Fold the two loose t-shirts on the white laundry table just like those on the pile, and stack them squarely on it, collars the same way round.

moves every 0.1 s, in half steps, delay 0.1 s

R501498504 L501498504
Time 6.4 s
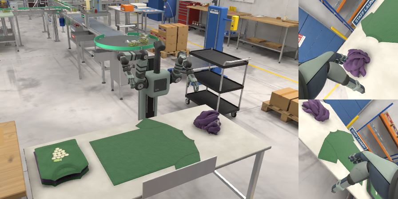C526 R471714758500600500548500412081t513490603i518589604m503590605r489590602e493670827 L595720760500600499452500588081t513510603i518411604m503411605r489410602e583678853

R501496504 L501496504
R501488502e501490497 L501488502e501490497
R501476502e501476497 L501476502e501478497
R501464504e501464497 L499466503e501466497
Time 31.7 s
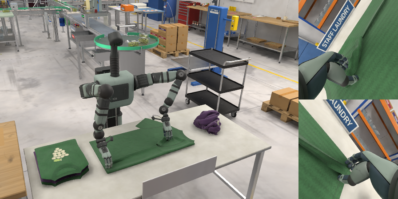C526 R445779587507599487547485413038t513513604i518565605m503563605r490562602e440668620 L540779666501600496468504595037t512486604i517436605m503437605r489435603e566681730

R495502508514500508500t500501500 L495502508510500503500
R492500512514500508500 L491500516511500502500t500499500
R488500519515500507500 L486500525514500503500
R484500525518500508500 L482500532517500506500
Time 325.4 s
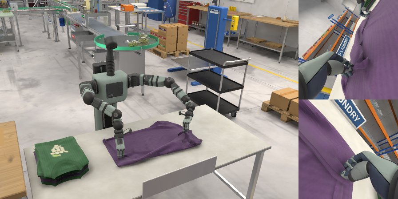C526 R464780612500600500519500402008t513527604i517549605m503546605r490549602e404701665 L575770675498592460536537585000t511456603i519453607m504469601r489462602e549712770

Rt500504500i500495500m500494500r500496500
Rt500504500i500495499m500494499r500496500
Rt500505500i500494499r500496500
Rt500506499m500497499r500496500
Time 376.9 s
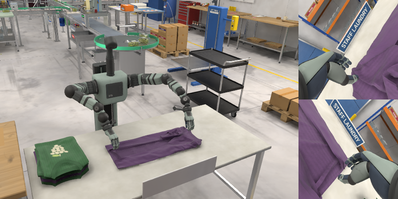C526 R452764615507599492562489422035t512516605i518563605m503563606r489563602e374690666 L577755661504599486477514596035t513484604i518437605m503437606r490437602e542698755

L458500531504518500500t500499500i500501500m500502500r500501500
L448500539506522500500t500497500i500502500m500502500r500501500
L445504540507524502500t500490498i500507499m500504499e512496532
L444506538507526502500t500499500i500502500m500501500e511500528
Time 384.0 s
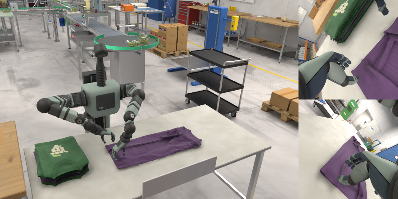C526 R439766634516598507590483541040t512513604i518566605m503566606r489566602e347691616 L461766592516599507589483541040t513486604i518435605m503434605r490434602e488694664

R493524503502500495500t501512498i500494499m500496499 L494526500t500489499i500506499m500503499
R491530504502500493500t500501500i500499500m500499500 L492532501t500500501i500501500m500501500
R493534505502500493500i500499500m500499500 L492536501t500493499i500504499m500503499
R495536504504500492500 L496536501t500504501i500499501m500501501
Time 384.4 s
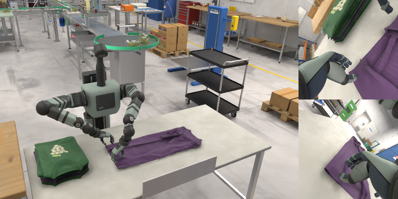C526 R437772634520598509589479541030t513519604i518562605m503563605r489564602e346695615 L459772592516599507589483541031t513481604i518439605m503437605r490437602e488697663

R499536503 L501536502
R499534503 L501536504
R501528504 L500528504i500499500
R501520502 L500520504
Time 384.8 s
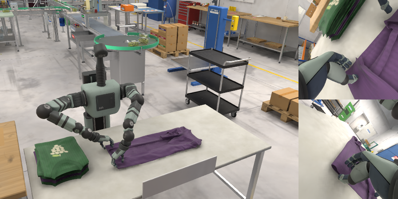C526 R437780635522597510588476541034t512516604i518562605m503563605r489564602e346700614 L459780592516599507589483541033t513484605i518438606m503438606r490437602e487702662

R501510502
L501504504
Lm500499500
Lm500499499
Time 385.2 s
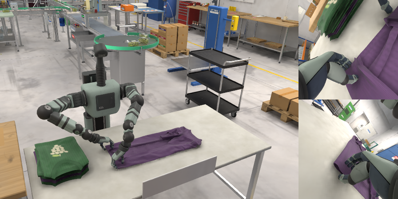C526 R437781635522597510588476541034t512516604i518562605m503563605r489564602e347701613 L459781592516599507589483541033t513484605i518438605m503438606r490437602e487704661

hold
Lt500500499
Rt500501500i500498500m500498500r500498500 Lt500497499i500501500m500501500r500502500
R501502502505498490500t500504500i500495500m500495500r500494500 L501502504504500494500t500494500i500504500m500504501r500505500
R501500502508498482500m500495500 L504502505506500487500t500496500
R499502503509500484500t500504500i500495500m500495500r500494500 L504500505506498487500t500496500i500504500m500505500r500505500
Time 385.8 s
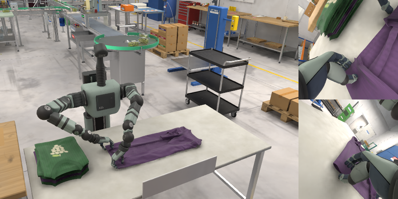C526 R437781635526596512587471541029t513518604i518559605m503560605r489560602e346702614 L459781592518598508589481541029t513481604i518440605m503439605r490440602e485704661

R503502503505502490500t500503500i500495500m500495500r500494500 L507500506505498490500t500496500i500504500m500505500r500505500
R507502506502500495500t500503500i500495500m500495500r500494500 L508500505504500492500i500504500m500505500r500505500
R507502506503500497500t500502501i500495500m500495500r500494500 L507500506502500493500t500497500i500504500m500505500r500505500
R504502505503500497500t500503501i500495500m500495500r500494500 L505500507502500495500t500496500i500503500m500505500r500505500
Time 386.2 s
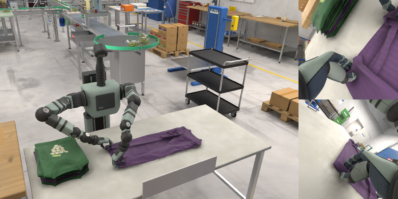C526 R438781635533593515585464540018t513523604i518554605m504554605r489553602e344706614 L460781592524596511587473541019t513477604i518445605m503445605r490446602e481703660

R504502505500500496500t500503501i500495500m500495500r500494500 L505500507504500494500i500503500m500505500r500505500
R504502505500500496500t500504500i500495500m500495500r500494500 L504498505504500492500t500496500i500504500m500505500r500505500
R504502505503500497500t500505500i500494500m500494500r500494500 L504498505502500493500t500496500m500505500r500505500
R506502504503500497500t500505500i500494500m500494500r500494499 L506498504502500495500t500496500i500504500m500506500r500505500
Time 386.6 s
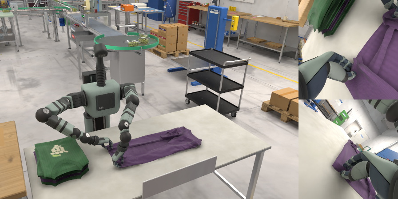C526 R439781635535592516584461539008t513528605i518548606m504548606r489546603e344707614 L461781592529595513586468540011t513473604i518449605m503451605r490452602e479703660

R507500506500500496500t500505500i500494500m500494500r500494499 L505500507502500495500t500496500i500504500m500506500r500505500
R504500505500500496500t500505500i500493499m500494500r501495500 L504500505502500495500t500495500i500504500m500506500r500505500
R504502505t500507499i500493498m500493499 L504498505502500493500i500505500m500506499r500505500
R503502503501500497500i500496499m500496499 Lt499495500i500505500m500505499r500505500
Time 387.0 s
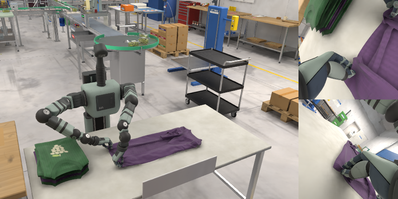C526 R439781636538591517582458539000t513530605i518543606m503543607r489540602e344708614 L462782593533593515585464539001t513469605i518453605m503458606r490457602e477703659

Rt501515495i498491497m500494497 Lt499494500i500505500
Rt503527488i497484493m501491495 Lt500493500i500506499
Rt504535482i497480489m501488493 Lt500491499i500506498
Lt501489496i499506498m501505498
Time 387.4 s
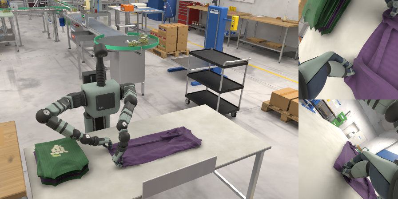C526 R440782636539591517582457538000t512532605i518541605m503541606r490539603e344709614 L462782593534593515584463539000t513468606i518456606m503459606r490461602e475703659

Ri497481490 Lt502475490i498514494m501509496
Lt504465483i497520490m502512494
Lt504463481i497521489
hold
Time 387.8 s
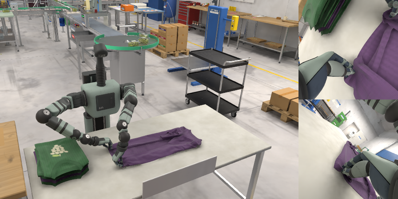C526 R440782636539590517582457538000t513534605i518541605m505541606r490538602e344709614 L462782593534593515584463539000t513465606i518456606m502460606r490462602e475703659

Li497522489m502511493
Lm502511493
hold
R501498504499500503500 L504498505501500502500
R507490506496500508500 L507492508498500507500
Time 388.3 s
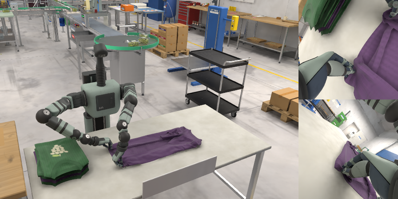C526 R440782636539591517582457538000t513534605i519541605m505541606r490538602e344709614 L462782593534593515584463539000t513465606i519456606m503460606r490462602e475703659

R516480509495500515500 L514480510494500513500
R528462513490500519500 L529462515490500519500
R539450519489500521500 L540448521489500521500
R543444522489500521500e560440495 L543444524489500521500
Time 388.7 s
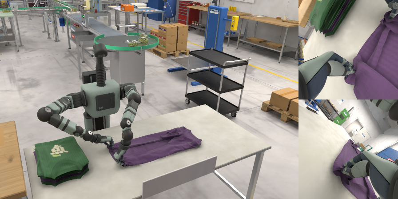C526 R442778637530594514585466540000t513534605i519541605m505541606r490538602e348703613 L465778594526596512587471540000t513465606i519456606m503460606r490462602e485699662

R543444522491500521500e564438500 L541446523491500521500
R542446521491500521500e566438505 L540448521494500517500
R542448521492500518500e568438511 L541448523495500515500
R544448522493500515500e566440516 L541448525496500512500
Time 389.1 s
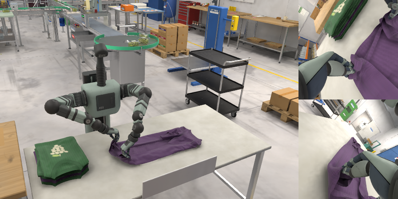C526 R451767641516599507589483542000t513535605i518541605m505541606r490538602e362689612 L473767598512599505590487542000t513465606i519456606m503460606r490462602e501692670

R545448524492500514500e563444521 L543448522495500510500
R543448524492500514500 L543448522495500510500
R540450521493500511500 L540450521495500510500
R532460518496500508500 L530462518496500508500
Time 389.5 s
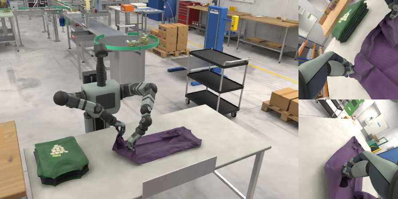C526 R460756645505600502590495542000t513535605i518541605m505542606r490538603e375677617 L482756602504600502591495542000t513465606i519456606m503460606r490462602e510687678

R522472513498500505500 L520474514498500505500e516500513
R511486507 L509486507e508506504
hold
R498500501500500500500
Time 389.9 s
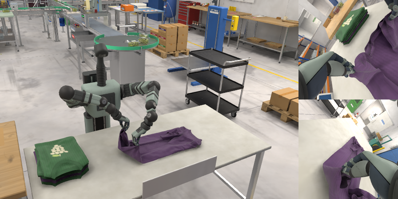C526 R465750648500600500591500542000t513535605i518541605m505542607r490538603e381672621 L487750605500600500591500542000t513465606i519456606m503460606r490462602e514686682

hold
hold
hold
L496500501
hold
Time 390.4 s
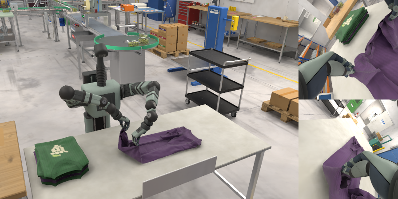C526 R465750648500600500591500542000t513535605i518541605m505542607r490538603e381672621 L487750605500600500591500542000t513465606i519456606m503460606r490462602e514686682

hold
hold
hold
R486506503 L493504494
R471514502 L485514482
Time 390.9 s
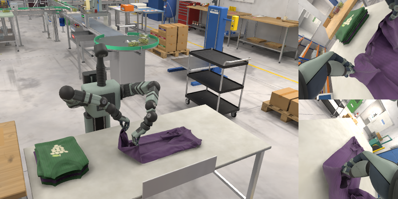C526 R465750648500600500591500542000t513535605i518541605m505542607r490538603e381672621 L487750605500600500591500542000t513465606i519456606m503460606r490462602e514686682

R456524502 L474524471
R447530501 L467530463
R442534500 L464534462
R442536498 L463536465
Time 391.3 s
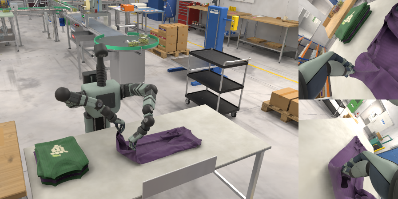C526 R456755648500600500591500542000t513535605i518541605m505542607r490538603e375674619 L481756598500600500591500542000t513465606i519456606m503460606r490462602e509690676

R443538496 L461536465
R446540493 L460538468
R447540490 L459540471
R451540489e457538488 L460540472
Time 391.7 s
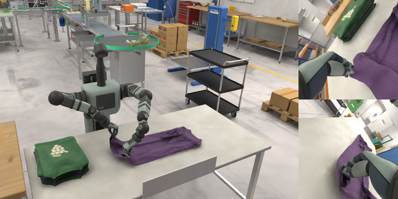C526 R444764646500600500591500542000t513535605i518541605m505542607r490538603e366679617 L473764590500600500591500542000t513465606i519456606m503460606r490462602e500697668

R460532489 L466532478
R472524493 L474522486
R487512499 L488510496
L497502503
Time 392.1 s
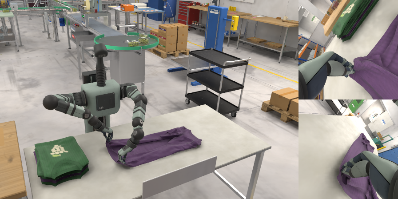C526 R436770644500600500591500542000t513535605i518541605m505542607r490538603e358685615 L466770585500600500591500542000t513465606i519456606m503460606r490462602e492704663

R501498502
hold
hold
hold
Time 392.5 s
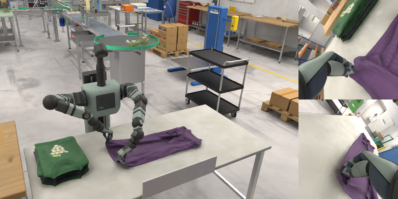C526 R436770644500600500591500542000t513535605i518541605m505542607r490538603e357685615 L467770585500600500591500542000t513465606i519456606m503460606r490462602e492704663

hold
L501498504
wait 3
R505502496 L498500511
R509506490 L494504517
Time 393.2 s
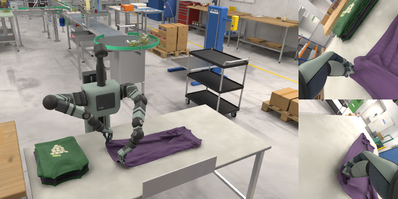C526 R436770643500600500591500542000t513535605i518541605m505542607r490538603e357685615 L466770585500600500591500542000t513465606i519456606m503460606r490462602e492704663

R513512482 L490510525
R514516480 L487518528
R513522478 L487522528
R512524481 L486524526
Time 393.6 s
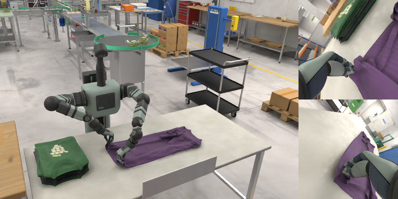C526 R439773639500600500591500542000t513535605i518541605m505542607r490538603e359687614 L464773590500600500591500542000t513465606i519456606m503460606r490462602e496703665

R510522486 L489522521
R506516493 L495516515
R502508499 L497508510
R501502502
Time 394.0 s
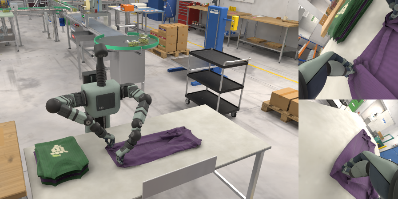C526 R441778636500600500591500542000t513535605i518541605m505542607r490538603e362689612 L462778593500600500591500542000t513465606i519456606m503460606r490462602e499703666

hold
hold
hold
hold
hold
R501498504
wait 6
R498500501 L499500503
R497500499501500497500t503523488i498487494m499494495r499504500 L496500501501500497500t503474487i497515493m501505495r499496501
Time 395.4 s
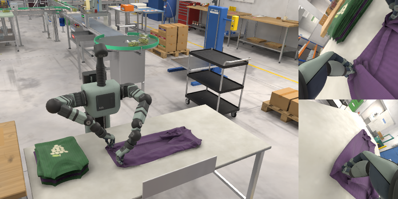C526 R441778636500600500591500542000t513535605i518541605m505542607r490538603e362690612 L462778593500600500591500542000t513465606i519456606m503460606r490462602e500703666

R496498500t501502497i499506500m499510500r499511501 L496498501t500496497i499498499m500490501r499489501
R496498500501500497500t500483500i500517501m499520500r499521500 L494498500501500497500t499516499i499484500m500478501r498477500
R496498500501500497500t501479500i500520500m500517499r499521500 L496498501501500497500t499519500i497481500m500481500r499479499
R496500500501500497500t501479500i500517499m500512498r501515499 L496498501501500497500t500524499i498484499m500487498r501485499
